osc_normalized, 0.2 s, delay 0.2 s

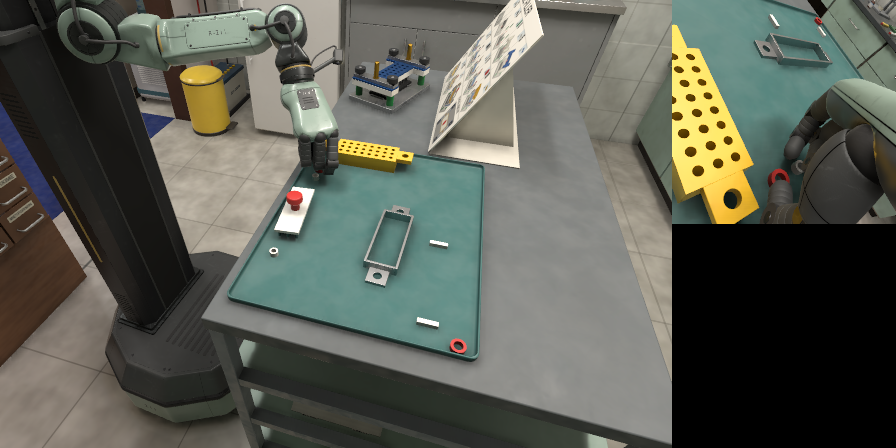R 444 36 895, 0 0 -100, 65 -76 0, 14, tips 22 33 129, 23 80 131, 8 52 89, -13 48 80. Camera 704 -603 1370, -24 69 -68, 94 34 1

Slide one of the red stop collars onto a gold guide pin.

[0.000, 0.000, -0.002, 0.000, 0.000, 0.000, 0.77, 0.000, 0.013, 0.000, 0.000, -0.012, 0.000, 0.000, 0.000, 0.000, 0.000, 0.000, 0.000]
